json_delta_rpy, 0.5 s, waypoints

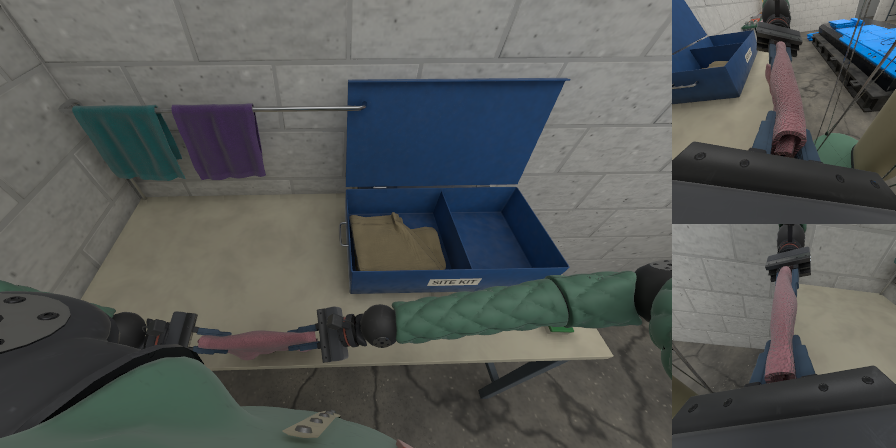R 315 203 177, -35 87 -34, 83 46 31, 22. L 254 353 176, 35 -87 -35, -92 -24 -31, 24. Base. Head 20 49. Camera 132 33 858, 62 22 -76, 34 -94 0

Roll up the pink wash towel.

{"right": {"position": {"x": -3.6, "y": -0.2, "z": 2.4}, "rotation": {"roll": 0.5, "pitch": -0.6, "yaw": 0.0}, "grip": 0.18}, "left": {"position": {"x": -3.7, "y": 0.8, "z": 2.5}, "rotation": {"roll": -0.1, "pitch": -0.8, "yaw": -0.2}, "grip": 0.20}, "base": {"forward": -0.1, "left": -0.1, "turn_left": 0.0}}
